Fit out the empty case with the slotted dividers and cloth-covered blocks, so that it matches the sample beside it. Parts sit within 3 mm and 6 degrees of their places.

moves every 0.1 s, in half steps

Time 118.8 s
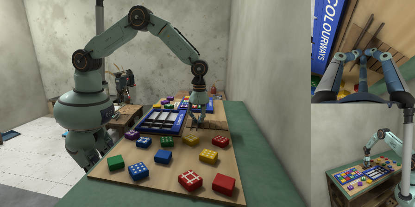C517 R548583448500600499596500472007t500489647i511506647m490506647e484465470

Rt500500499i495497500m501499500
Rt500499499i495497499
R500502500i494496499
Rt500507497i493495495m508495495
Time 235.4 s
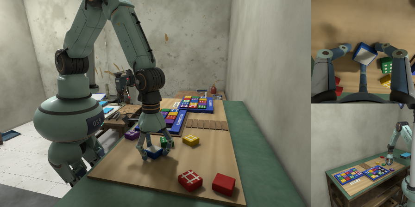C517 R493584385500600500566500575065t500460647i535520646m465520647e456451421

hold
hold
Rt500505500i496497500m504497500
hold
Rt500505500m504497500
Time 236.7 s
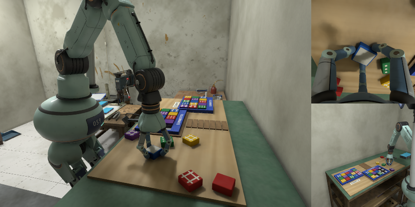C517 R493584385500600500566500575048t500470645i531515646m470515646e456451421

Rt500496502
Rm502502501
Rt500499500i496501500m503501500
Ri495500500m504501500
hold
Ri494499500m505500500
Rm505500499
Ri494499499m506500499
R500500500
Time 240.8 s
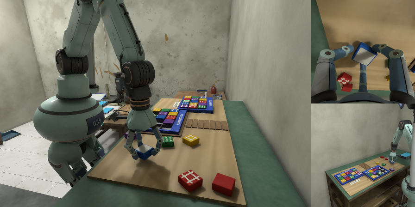C517 R485577377500600500566500575052t500466646i530517647m471517646e450447418

hold
hold
R500514500i488499497m511499497
R500528500
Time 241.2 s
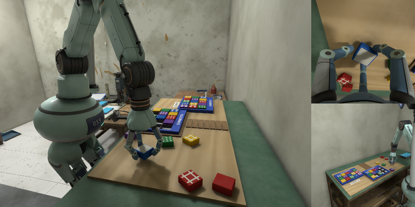C517 R485579377500600500566500575052t500466646i530518646m471517646e451448418

R500530500
R500526500i488499498m511499498
R500516500
Ri488498498
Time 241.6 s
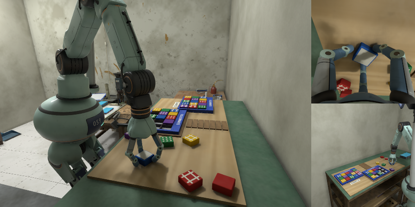C517 R485584377500600500566500575053t500466646i530518646m471517646e453451416

hold
hold
Rt500494500i494501498m505502498
Ri495502498m503503498
Ri496502498
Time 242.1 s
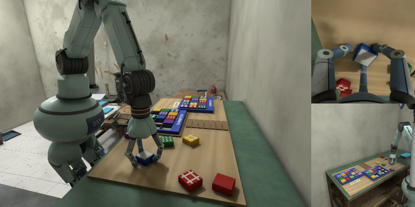C517 R485584377500600500566500575058t500461646i530519646m469520646e452451416

Ri498502499m502502499
hold
Ri499501500m501500500
Ri500501500m501500500
Ri501500500m499500500
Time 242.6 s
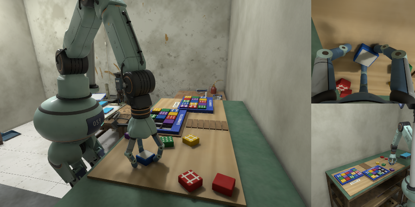C517 R485584377500600500566500575060t500460646i530521646m469521646e453451416

Ri502500500
R502498502m498499500
R504498504i503499501m498499501
R504498504m497499501
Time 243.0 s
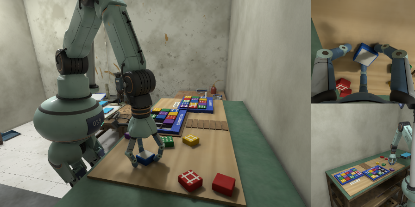C517 R486584377500600500566500575062t500460646i533521646m467520646e453451416

hold
Ri501500500
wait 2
R502498504
R504498506
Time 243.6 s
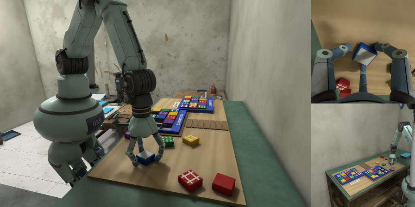C517 R486583378500600500566500575064t500460646i535520647m465520647e453451416

R504500504
hold
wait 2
Ri498498500m503499500
hold
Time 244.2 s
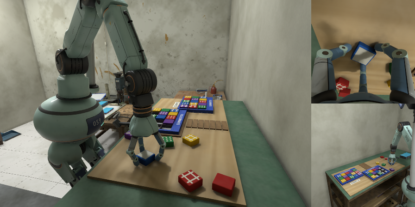C517 R487583378500600500566500575063t500460646i534520647m466520647e453451417

Ri498499500
Ri497499500m502499500
hold
Rm501499500
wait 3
Ri498499500m502499500
hold
hold
Ri498498500m503498500
Ri497499500
Rm504499499
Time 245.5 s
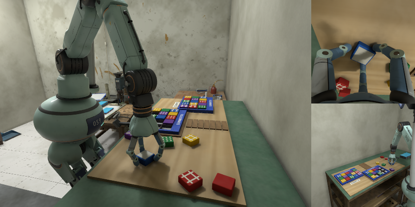C517 R487583378500600500566500575057t500460646i531517647m470517647e453451417

Ri496499499
Ri496500499
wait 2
R500496500
R498494498
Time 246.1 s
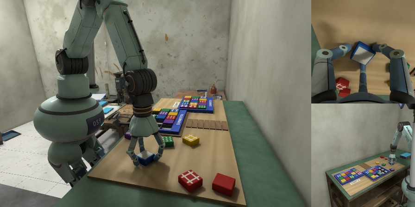C517 R487583378500600500566500575057t500460646i530517647m469517647e453451417

R498492498
R496490496
R494486494
R494486492
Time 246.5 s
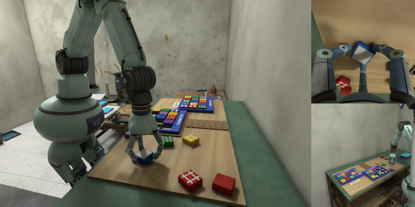C517 R486581377500600500566500575057t500460646i530517647m469517647e452449417

R492486492
R492486490
R490486488
R488488486
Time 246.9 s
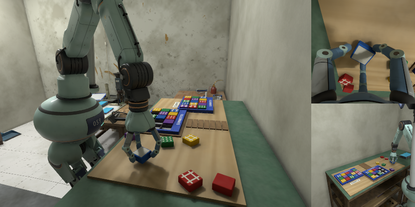C517 R484578375500600500566500575057t500460646i530517647m469517647e450448417

R488490486
R488492486
R486494484
R486496484
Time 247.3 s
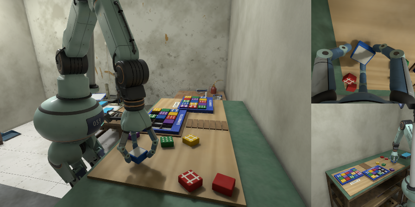C517 R481576372500600500566500575057t500460646i530517647m469517647e448447416

R488498486
R488500488
R490502490
R492502492
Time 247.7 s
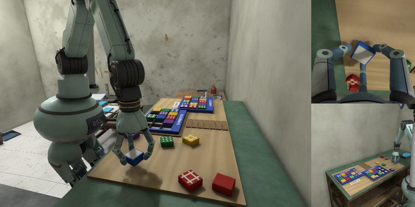C517 R479576369500600500566500575057t500460646i530517647m469517647e446447415

R496500494
R498500496
hold
hold
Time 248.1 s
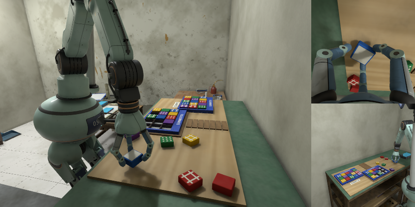C517 R478576368500600500566500575057t500460646i530517647m469517647e446447414

hold
Ri501501500m500501500
hold
Rm500501500
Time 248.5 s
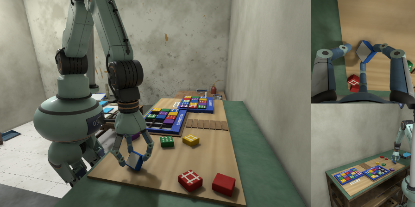C517 R478576368500600500566500575059t500460646i532518647m469518647e446447414

hold
hold
hold
Rm500501500
hold
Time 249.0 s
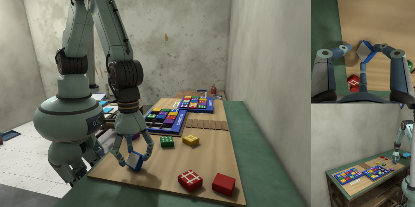C517 R478576368500600500566500575059t500460646i532518647m469518647e446447414

Ri500501500
hold
hold
R498500498
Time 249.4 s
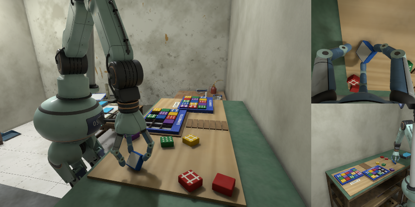C517 R478576368500600500566500575060t500460646i532519647m469519647e446447414

R496498496
R494498494
R492496492
R490498490
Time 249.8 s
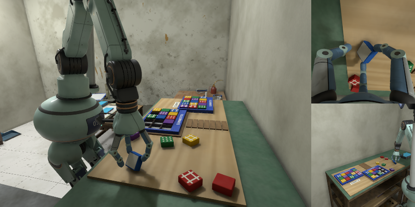C517 R477576367500600500566500575060t500460646i532519647m469519647e445447414

R490498488
R490500488
R488502488
R488502488
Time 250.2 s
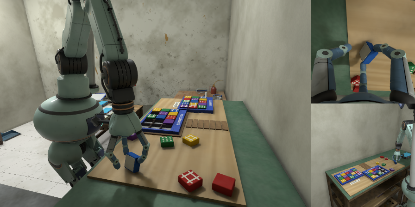C517 R474576364500600500566500575060t500460646i532519647m469519647e444447412

R490502488
R490502488
R490500486
R488500486
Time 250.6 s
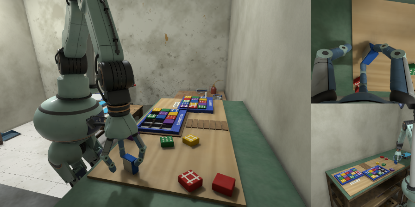C517 R472576361500600500566500575060t500460646i532519647m469519647e443448411

R486502486
R486504486
R488506486
R488508486m500501500
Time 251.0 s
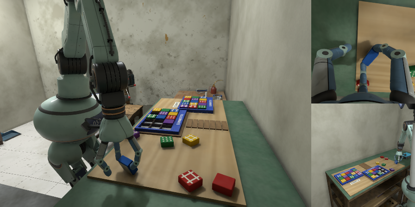C517 R469577358500600500566500575060t500460646i532519647m469519647e442449409

R486510486
R488512486
R490512486
R490514488
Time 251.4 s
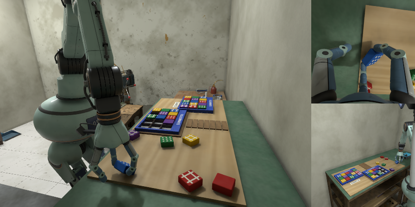C517 R467579355500600500566500575060t500460646i532519647m469520647e441451406

R490516490
R492516492
R494514494
R496512496
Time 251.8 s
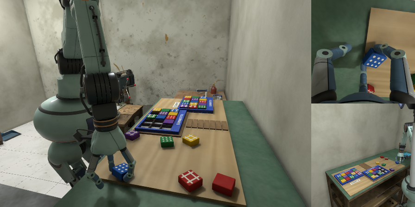C517 R465582353500600500566500575060t500460646i532519647m469520647e441453404

R498510498
R500508498
hold
R500502500
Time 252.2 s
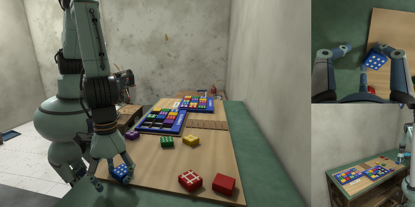C517 R465584353500600500566500575060t500460646i532519647m469520647e441455403

hold
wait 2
R500498500i503501500m496501500
hold
R500494500
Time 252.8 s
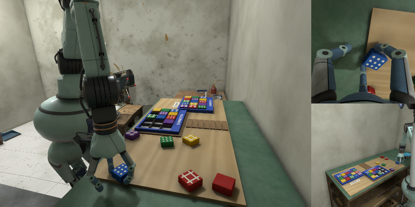C517 R465584353500600500566500575064t500460646i534520647m466520647e441454403

R500490500
R500476500
R502462502
R510462512500498500500
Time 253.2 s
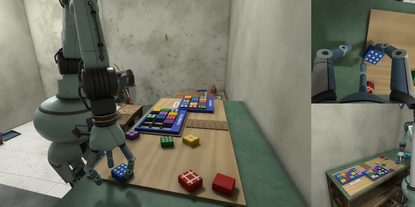C517 R465578353500600500566500575064t500460646i535520647m465521647e440451405

R520470524
R524486530500498500500
R524500526500498500500
R514506516
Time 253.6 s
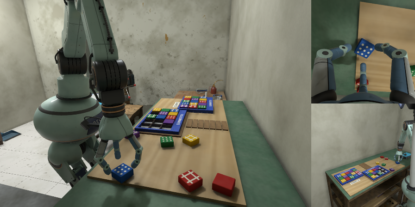C517 R470575359500600499564501577064t500460646i535520647m465521647e442448410

hold
R500502500
hold
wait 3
R500506500
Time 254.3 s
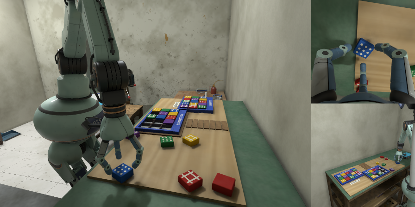C517 R470576359500600500564500577064t500460646i535520647m465521647e442448410

R502514500
R502522500
R500524500
R500518500
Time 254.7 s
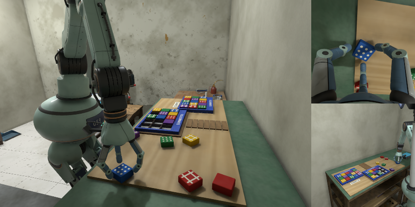C517 R470580359500600500564500577064t500460646i535520647m465521647e443451408

R500512500
R500506500
R500502500
hold
hold
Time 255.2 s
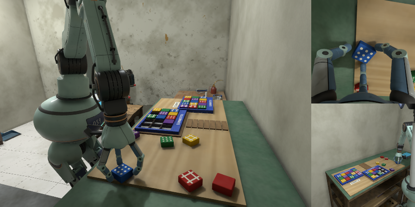C517 R470582359500600500564500577064t500460646i535520647m465521647e444452407

Rt500512500i490494500m510494500
hold
Rt500502500i498499500m502499500
R500502500t500500499i494497498m506497498
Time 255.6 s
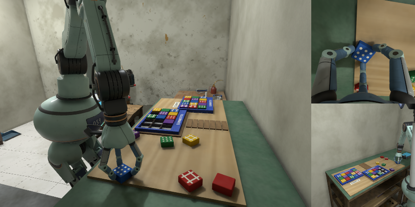C517 R470581359500600500564500577053t500467647i531517647m469517647e444452407

Rt500507496i486493494m514493494
Rt500515495i478489491m521488491
Rt500513496m520490492
Rt500511496i480491492
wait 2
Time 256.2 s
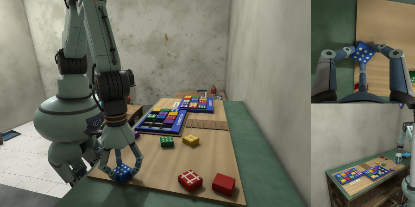C517 R470582359500600500564500577048t500470645i529515646m470515646e444452407

Rm520491492
hold
R500494500
R500488500
R500472500
R500452502500498500500
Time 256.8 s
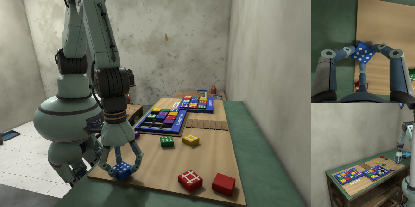C517 R470579359500600499564500577048t500470645i529515646m471515646e443450408

R502446518502496500500
R508452544502492500500
R514468570500490500500
R516486590500488500500m521492492
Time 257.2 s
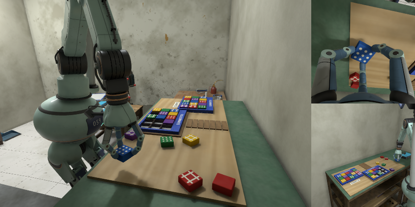C517 R472569368500600500560500580048t500470645i529515646m471515646e441441417

R518496600500488500500
R518498602500488500500
R518500600502488500500
R518500600502488500500i479492492
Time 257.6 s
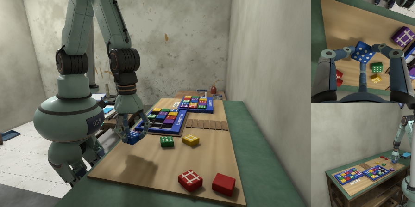C517 R475568390500600499553500585048t500470645i529515646m471516646e442435428

R518500600502488500500
R518500600500488500500
R518500600500488500500
R518498602502488500500
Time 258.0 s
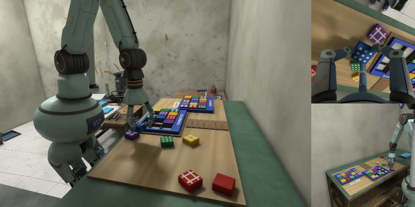C517 R479568412500600499545501589048t500470645i529515646m471516646e444431439

R518498600502488500500
R518500600502486500500
R518500600502486498500
R518500598502488498500
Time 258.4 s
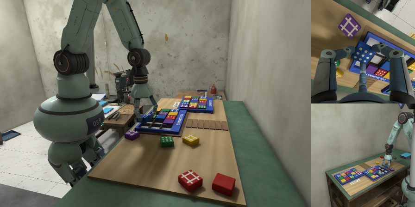C517 R482568432500600499537501593048t500470645i529515646m471516646e445429450

R516508592502490500500
R516518580502490500500
R512528556502492500500
R506534526
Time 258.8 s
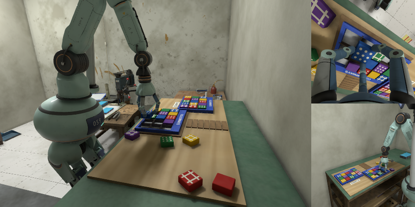C517 R486572452501600499528500596048t500470645i529515646m471516646e449430457

R502528506500498500500
R500514500t500510497i478493492m521493493
hold
R498502500
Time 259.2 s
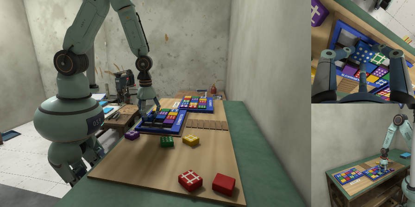C517 R486576453501600499528500596048t500470645i529515646m471516646e453433457

hold
R500500500
hold
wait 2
R500502500
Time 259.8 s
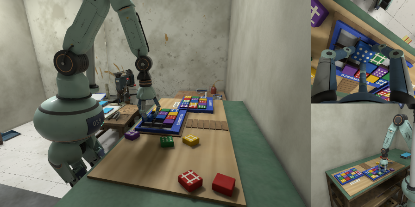C517 R486576453501600499528500596048t500470645i529516646m470516646e453433456

R502504500500500498500
R502508500m522493492
R500510500
R500510500
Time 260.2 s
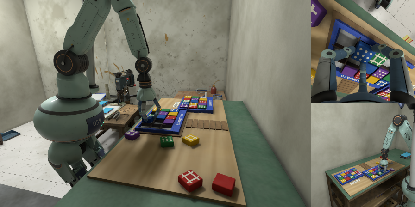C517 R486578453502600499528500596048t500471645i529516646m471516646e454434456

R500508500
R500508500
R500508500
R500506500
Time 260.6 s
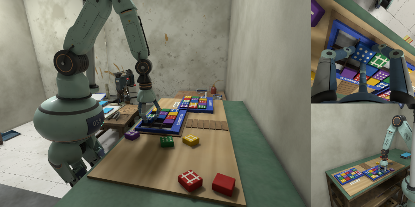C517 R486579453502600499528500596048t500471645i529516646m471516646e456435456

hold
hold
Rt500507498i484494495m517494495
Rt500502500i494498499m506498499
R500498500t500499500i501500500m499501500
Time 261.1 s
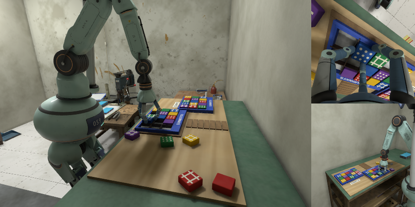C517 R486579453502600500528500596049t500470645i529516646m470516646e456435456

Rt500497500i503502500m498502500
Rt500495500i504502500m496503500
Rt500492501i505504500m495503500
Rm497502500
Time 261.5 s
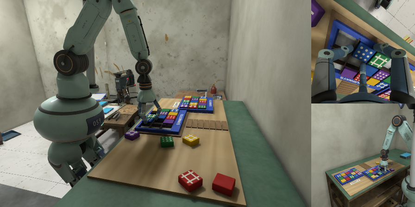C517 R486579453502600499528500596061t500463646i534519646m465519646e456435456

Rt500495501i502502500
hold
R500496500
R500488500
R502474498500504500500
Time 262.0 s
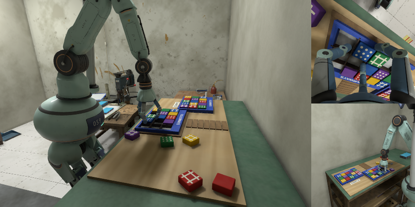C517 R486578453502600499528500596064t500460647i535520646m465520646e455434456

R510464490500508500500
R528468468500514500500
R546478446502520502500
R558490432502524502500
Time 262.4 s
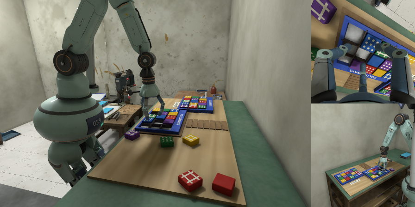C517 R492571446501600500537500593064t500460647i535520646m465520646e451432454

R564498426500526500500
R564500424498528500500
R564500424498526500500
R566500424500526500500
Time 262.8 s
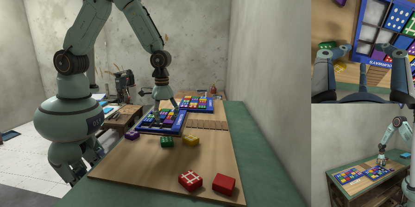C517 R506571430500600500555500583064t500460647i535520646m465520646e457438447

R564502426500526500500
R564502426498526500500
R564502426498526500500
R562504428500526498500
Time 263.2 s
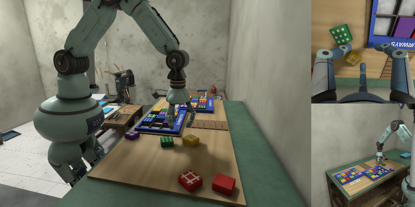C517 R520571414500600500571500571064t500460647i535520646m465520646e464448439

R556510434500524498500
R536518456498516500500
R520524478498510500500
R508518492
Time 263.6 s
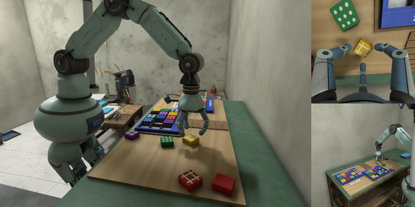C517 R529575404499600500580500561064t500460647i535520646m465520646e469457433

R502508498500502498500
hold
hold
hold
